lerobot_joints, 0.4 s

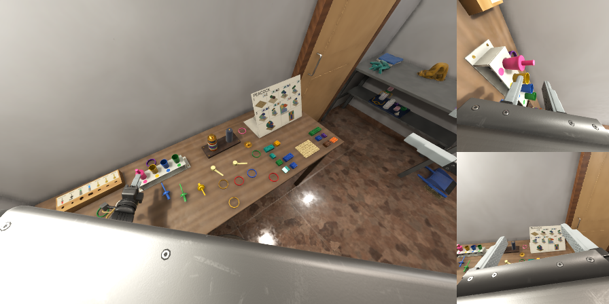R joints -29 57 64 142 -45 7 -101, 408 -395 584, 84 53 -7, 53 -81 24, 110. L joints -33 42 -23 108 47 -11 -74, 362 475 150, 92 27 -28, 34 -26 90, 40. Torso joints 911. Base. Head 8 55. Camera 121 10 816, 57 8 -82, 14 -99 0
{"right_j1.pos": -28.6, "right_j2.pos": 57.0, "right_j3.pos": 64.1, "right_j4.pos": 141.8, "right_j5.pos": -44.6, "right_j6.pos": 7.3, "right_j7.pos": -100.7, "right_grip.pos": 100, "left_j1.pos": -33.4, "left_j2.pos": 41.5, "left_j3.pos": -23.2, "left_j4.pos": 107.9, "left_j5.pos": 46.9, "left_j6.pos": -10.6, "left_j7.pos": -74.3, "left_grip.pos": 36, "t1.pos": 911.4, "forward.pos": 0.0, "left.pos": 0.0, "turn_left.pos": 0.0, "pan.pos": 8.0, "tilt.pos": 55.1}

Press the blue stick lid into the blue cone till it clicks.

{"right_j1.pos": -28.6, "right_j2.pos": 57.0, "right_j3.pos": 64.1, "right_j4.pos": 141.7, "right_j5.pos": -44.6, "right_j6.pos": 7.3, "right_j7.pos": -100.7, "right_grip.pos": 100, "left_j1.pos": -34.4, "left_j2.pos": 38.2, "left_j3.pos": -19.7, "left_j4.pos": 117.1, "left_j5.pos": 41.2, "left_j6.pos": -28.8, "left_j7.pos": -48.4, "left_grip.pos": 36, "t1.pos": 911.4, "forward.pos": -0.1, "left.pos": 0.0, "turn_left.pos": 0.0, "pan.pos": 7.9, "tilt.pos": 55.0}
